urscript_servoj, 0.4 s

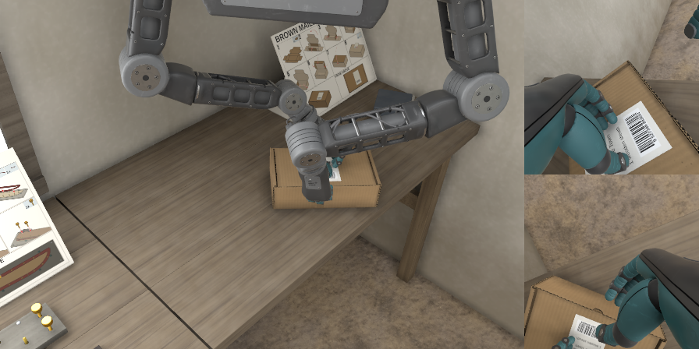R joints -7 27 -108 104 -35 -98 -68, -10 -100 159, 87 -13 -47, -48 -10 -87, 33, tips 15 23 124, 21 71 125, 4 71 125, -13 71 122. L joints -14 17 -62 97 7 -40 -19, 126 -87 98, 1 1 -100, -21 98 0, 41, tips 15 -19 125, 21 -75 125, 4 -75 125, -12 -76 122. Torso joints 652. Base. Camera -967 -103 966, 75 13 -65, 17 -98 1
servoj([-0.1209, 0.4679, -1.8935, 1.8105, -0.6039, -1.7109, -1.1936]) # right
rq_move(166) # right
set_thumb([0.015, 0.023, 0.124]) # right
set_index([0.021, 0.071, 0.125]) # right
set_middle([0.004, 0.071, 0.125]) # right
set_ring([-0.013, 0.071, 0.122]) # right
servoj([-0.2384, 0.3013, -1.0901, 1.6862, 0.1215, -0.6916, -0.3392]) # left
rq_move(146) # left
set_thumb([0.015, -0.019, 0.125]) # left
set_index([0.021, -0.075, 0.125]) # left
set_middle([0.004, -0.075, 0.125]) # left
set_ring([-0.012, -0.076, 0.122]) # left
set_torso([0.652])
set_base([0.000, 0.000, 0.0000])

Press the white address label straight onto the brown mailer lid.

servoj([-0.1217, 0.4670, -1.8941, 1.8092, -0.6043, -1.7109, -1.1929]) # right
rq_move(167) # right
servoj([-0.2576, 0.2992, -1.0920, 1.6840, 0.0985, -0.6823, -0.3324]) # left
rq_move(145) # left
set_thumb([0.015, -0.018, 0.125]) # left
set_middle([0.004, -0.074, 0.125]) # left
set_base([0.000, 0.000, 0.0001])
